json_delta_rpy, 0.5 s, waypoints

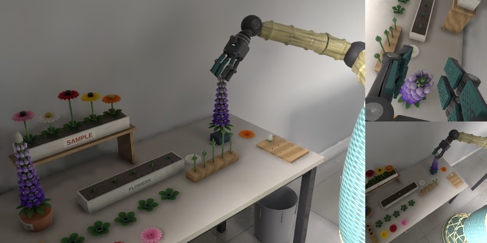R 727 -328 316, 29 64 -71, 91 -42 0, 50. Camera 155 1092 863, 42 -79 -45, -89 -46 -2

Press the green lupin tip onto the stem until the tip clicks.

{"arm": {"position": {"x": -8.1, "y": -17.4, "z": 10.1}}}
